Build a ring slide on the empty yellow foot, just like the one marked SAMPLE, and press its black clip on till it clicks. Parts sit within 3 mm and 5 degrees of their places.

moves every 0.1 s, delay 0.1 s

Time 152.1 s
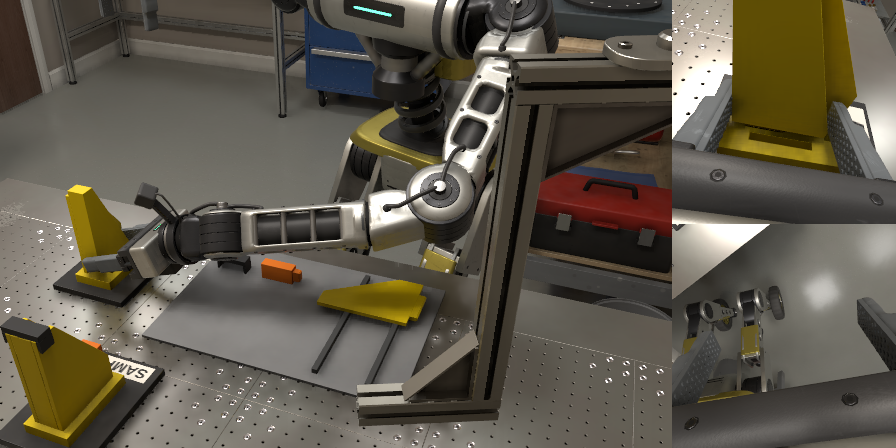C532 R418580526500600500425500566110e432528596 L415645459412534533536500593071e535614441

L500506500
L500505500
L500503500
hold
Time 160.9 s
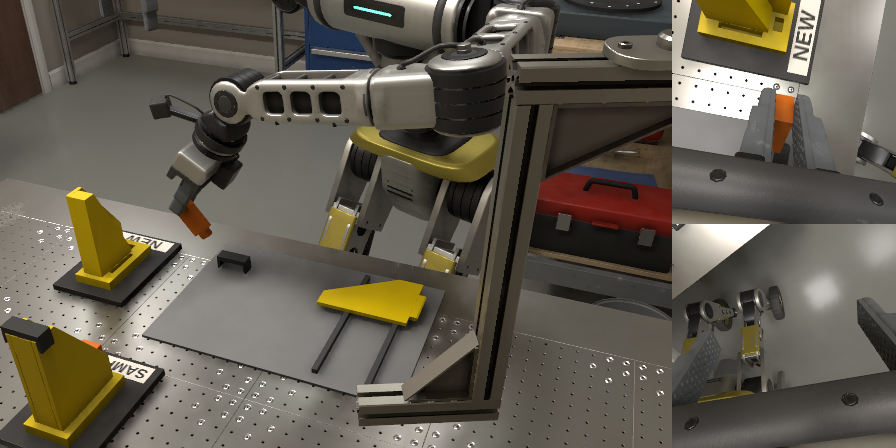C532 R418580526500600500425500566110e432528596 L442629465445581521536500593015e537572425

L481498504507500517500
L481498503507500517500
L481497503506500517500
L482497503506500517500
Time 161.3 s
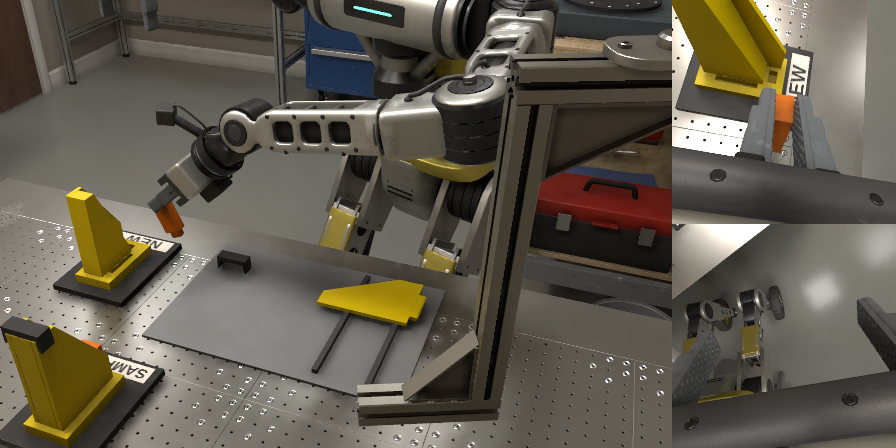C532 R418580526500600500425500566110e432528596 L433628467427562529536500593015e539582425

L482499504507500517500
L480503504506500516500
L479508505505500513500
L482512506503499508500e488516510
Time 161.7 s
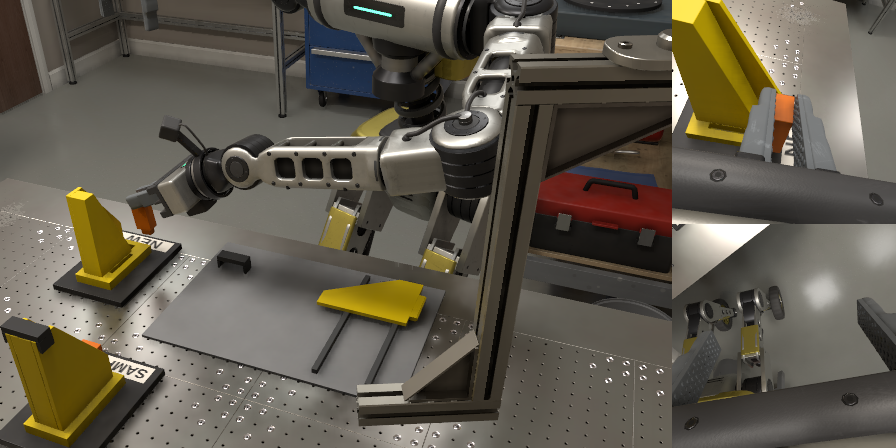C532 R418580526500600500425500566110e432528596 L425629468414539533536500593015e538592428

L487513504501499503500e489511509
L494508502500500501500e494505505
L498503500
hold
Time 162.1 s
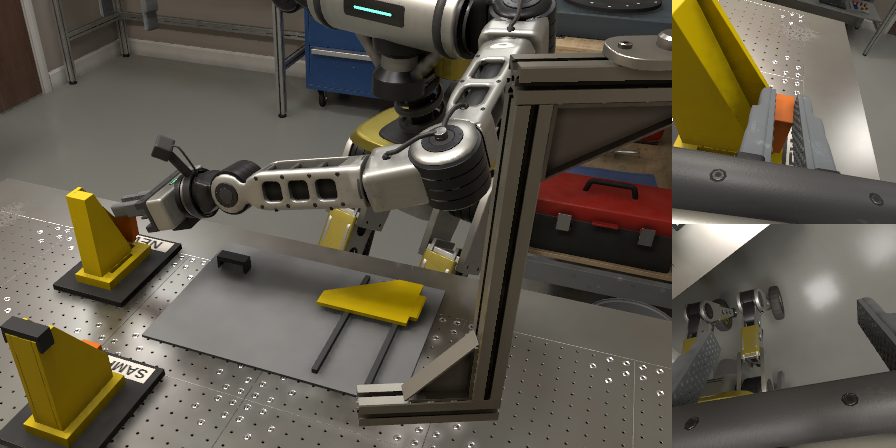C532 R418580526500600500425500566110e432528596 L420633470412534534536500593015e534595430

L500500500
hold
L499504501
L497508501
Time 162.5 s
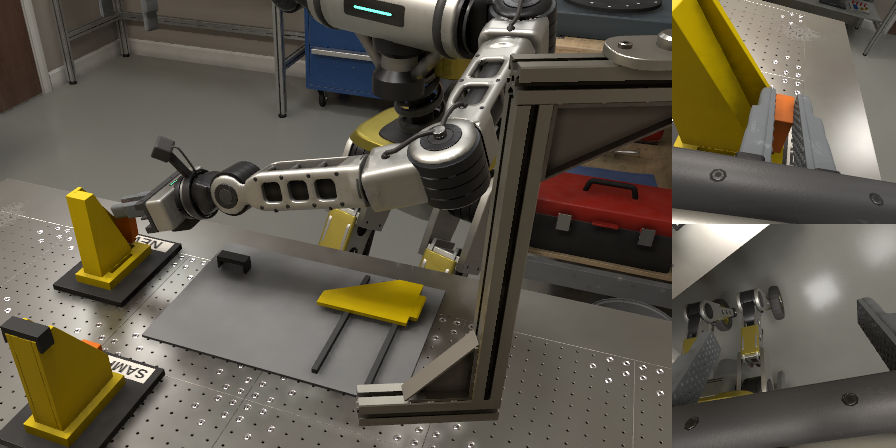C532 R418580526500600500425500566110e432528596 L420634470412534534536500593015e534595430

L498508501500500501500
L499506500
L500507499
L500509500
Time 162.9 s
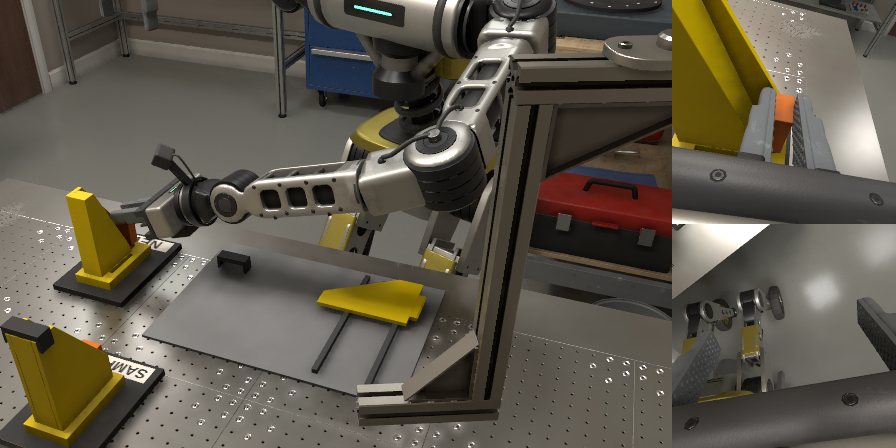C532 R418580526500600500425500566110e432528596 L419637470412533534536501593015e533596431

L500505501
hold
L500501500
hold
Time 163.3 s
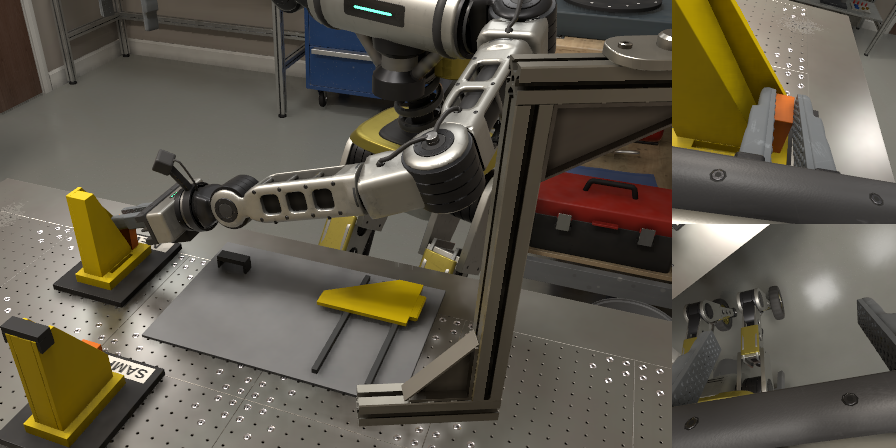C532 R418580526500600500425500566110e432528596 L419638470412533534536501593015e533597432

hold
L500501500500500499510
L500501500500500499507
hold
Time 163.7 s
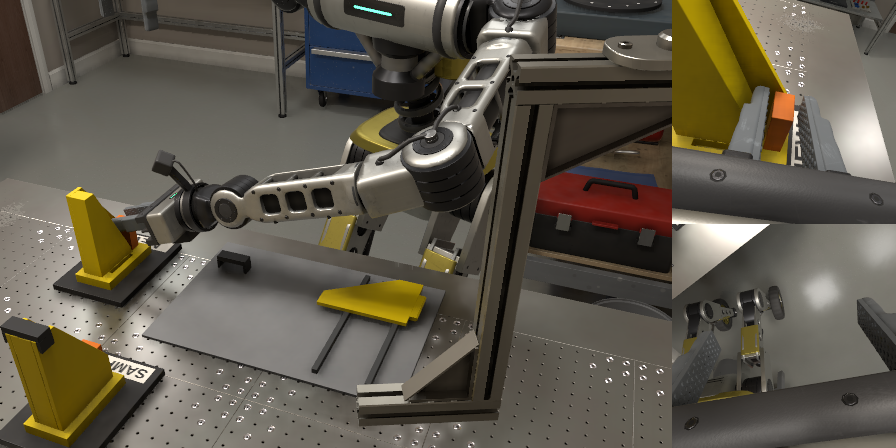C532 R418580526500600500425500566110e432528596 L419638470412534534536500593022e533596432

hold
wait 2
L508494497
L518489494
L529487489499500498500
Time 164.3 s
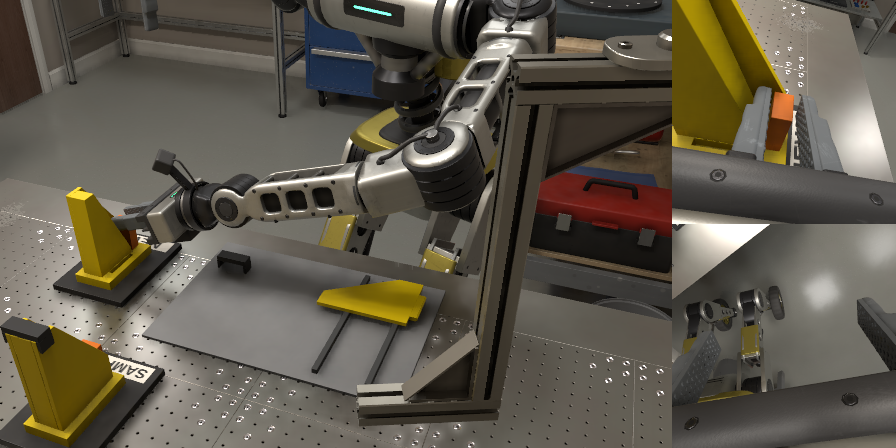C532 R418580526500600500425500566110e432528596 L422637469412534533536500593022e537597430

L536486487498500495540
L537492488496500490540e528479484
L535501490495500485540
L534505491494500483540
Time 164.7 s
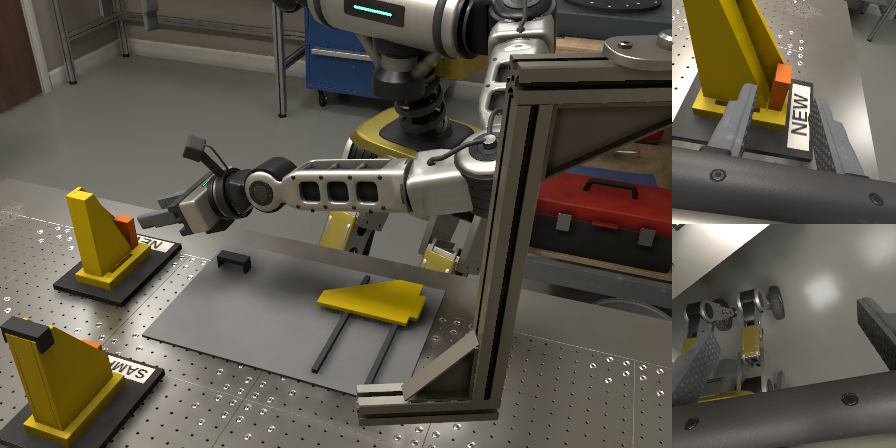C532 R418580526500600500425500566110e432528596 L437632464416545531535501594067e550590423

L534506491494500483539
L535506490494500483500
L535505490493501482500e511475495
L535505490493501482500e507475497
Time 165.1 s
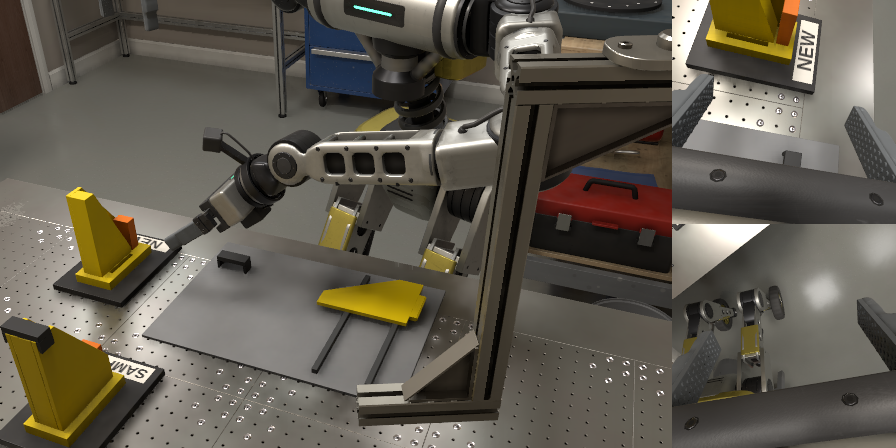C532 R418580526500600500425500566110e432528596 L452635460431567526535500594106e556580420

L535505490494500482500e507478498
Re501499500 L535505490494500482500e507481499
L536504490493500483500e505483500
L536504490493500483500
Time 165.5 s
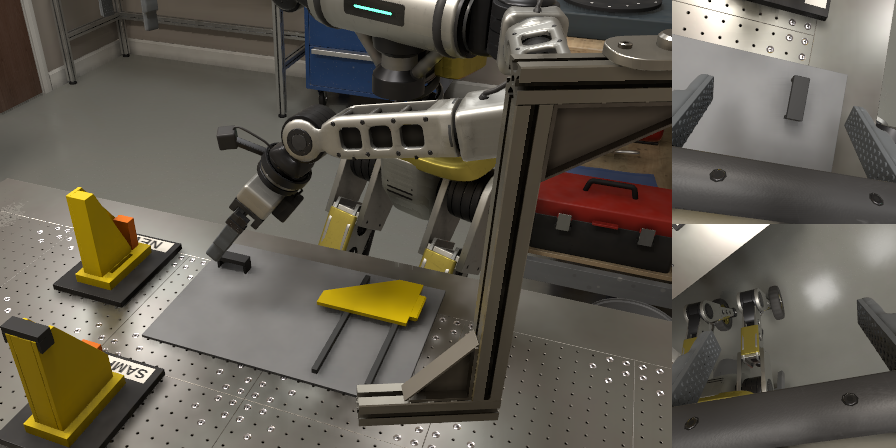C532 R418580526500600500425500566110e433527596 L468637455451585519536500593106e560571419

L536503489493500482500
L536504489494500482500
L536503489494500482500
L536503489493500482500
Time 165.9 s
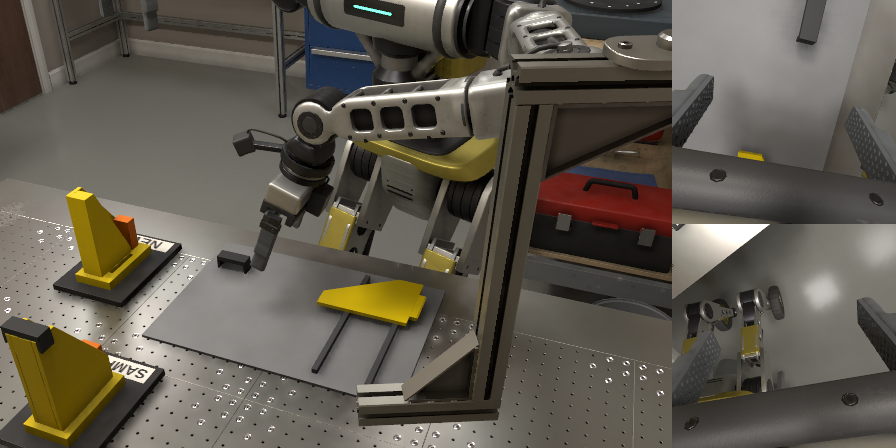C532 R418580526500600500425500566110e433527596 L484638451475596510536500593106e562566419

L536502489493500482500
L536501489494500483500e500488502
L536501489494500483500
L536501490493500482500
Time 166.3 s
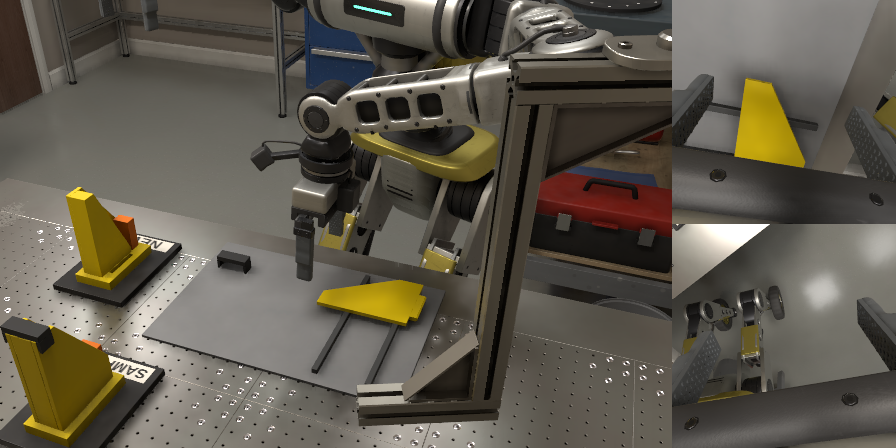C532 R418580526500600500425500566110e433528596 L500639446500600500536500593106e563562420

L536502490493500482500
L535505489494500484500
L532508490495500486500
L523512493496500491500
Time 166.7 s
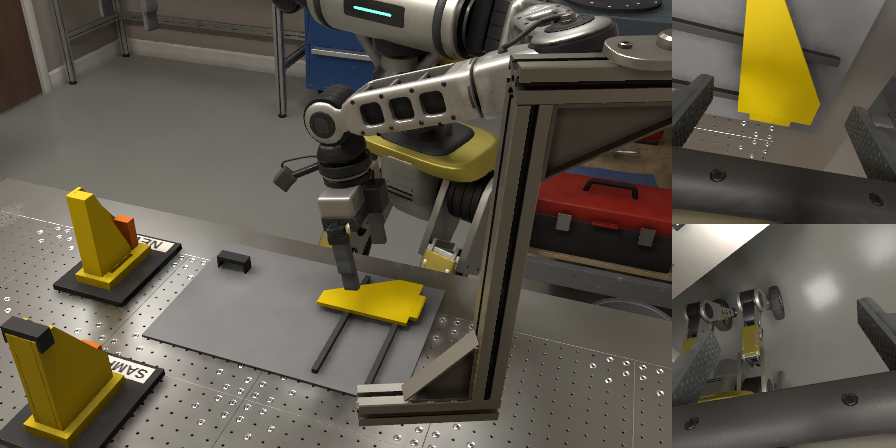C532 R418580526500600500425500566110e433528596 L515640441525596490536500593106e563561420

L513514496498500496500
L506510498
L502504499500500499500
L500500500
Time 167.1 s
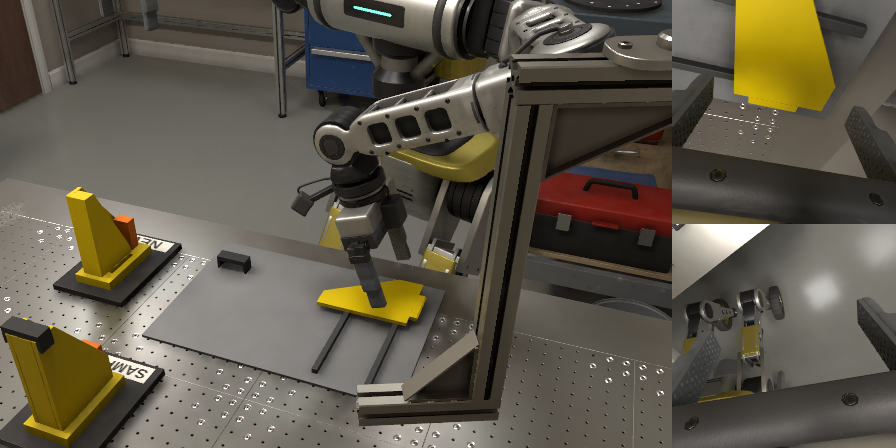C532 R418580526500600500425500566110e433528596 L521645440531594488536500593106e563563420

hold
hold
hold
L502508499e499501500
L504516498
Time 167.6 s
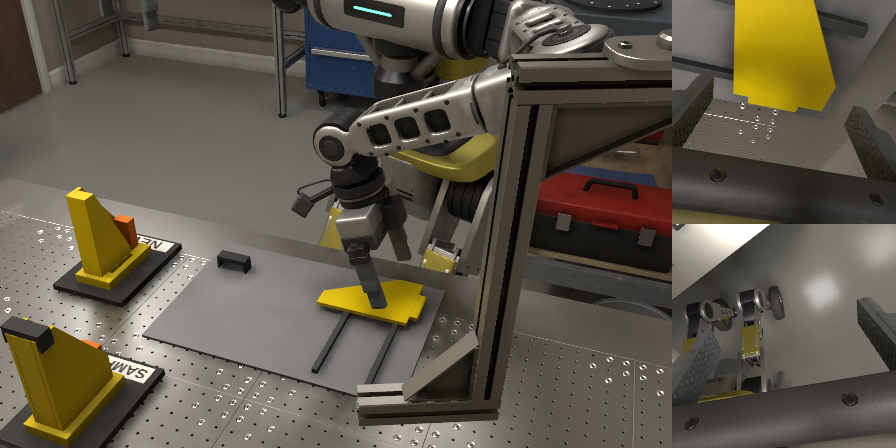C532 R418580526500600500425500566110e433528596 L521645440531594488536500593106e563563420

L505517498
L505514498
L503508499
hold
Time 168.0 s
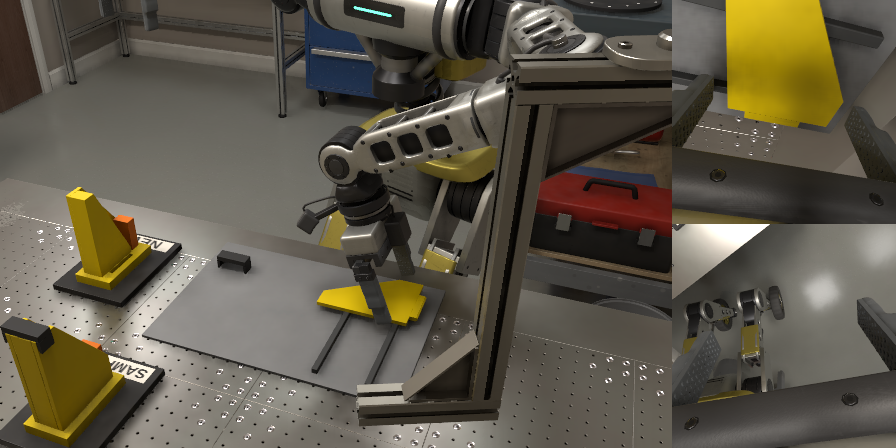C532 R418580526500600500425500566110e433528596 L523652439532594488536500593106e563566419

L500500500
L500500500500500500460
L500500500500500500460
L500500500500500500460
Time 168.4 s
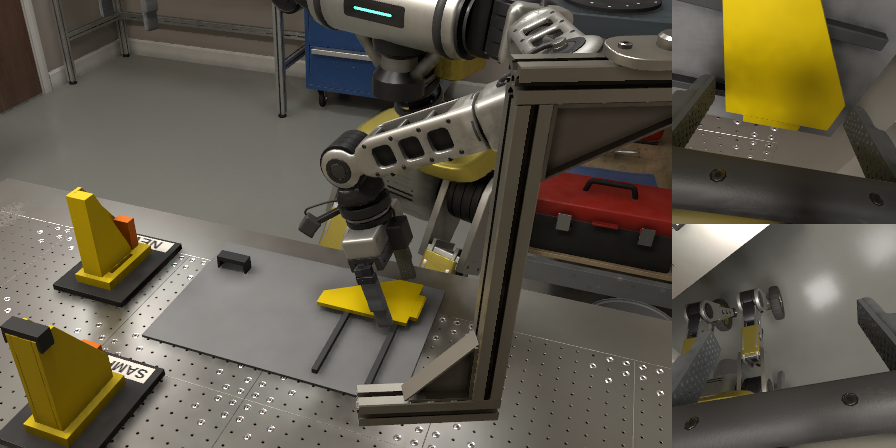C532 R418580526500600500425500566110e433528596 L523652439532594488536500593089e563566419

L500500500500500500490
L500498500500500500490
L500490500500500500490
L500480500
L500477500
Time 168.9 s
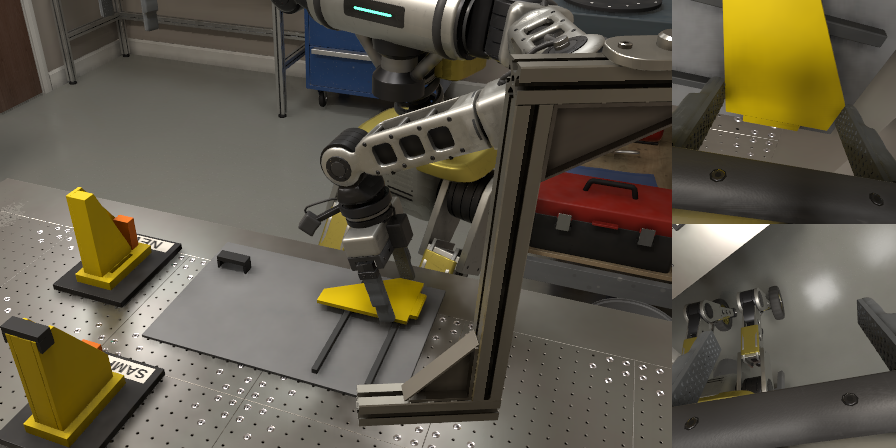C532 R418580526500600500425500566110e433528596 L523649439531594488536500593089e565564420

L500480500
L500488500
hold
hold
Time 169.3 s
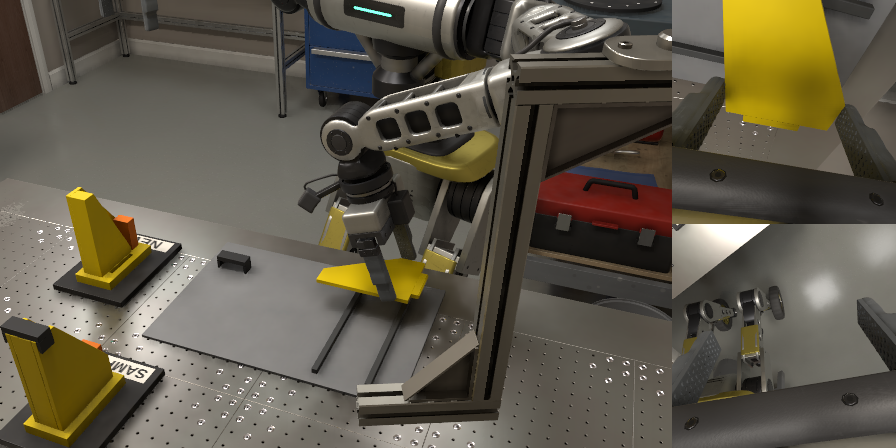C532 R418580526500600500425500566110e433528596 L523642439531594488536500593089e566561420

hold
L492498502501500503500
L483495504502500507500
L472491506504500511500
